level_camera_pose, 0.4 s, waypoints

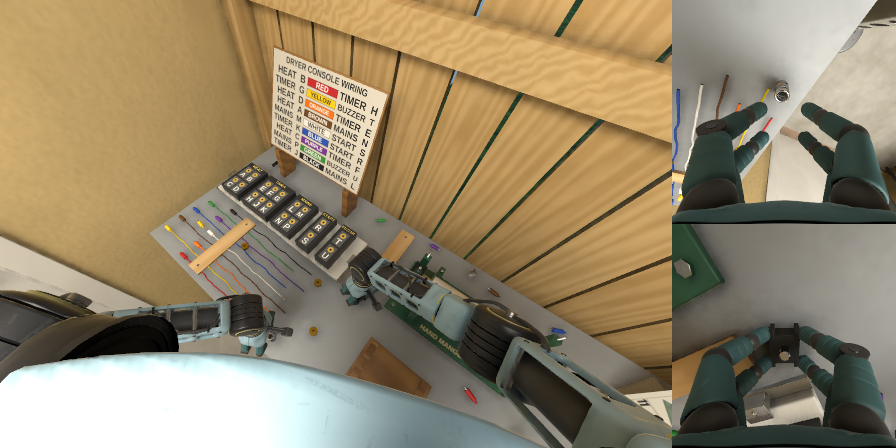R 73 794 255, -1 100 0, -89 -1 -46, 26, tips 19 -21 130, 19 22 131, -19 22 131, -19 -21 131. L -205 741 127, -12 99 1, -16 -1 -99, 34, tips 19 25 131, 19 -25 131, -19 -25 131, -19 25 131. Base. Camera 1617, 0 84 55, 100 0 0
R518699314499600500411499454026t500500500i500500500m500500500r500500500 L449685282488599501484499401034t500500500i500500500m500500500r500500500 B500500500

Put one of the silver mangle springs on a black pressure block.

R518699314499600500411499454012t500512496i500480493m500482494r500518493 L451692282448585509484500401032t500497500i500503500m500502501r500498501
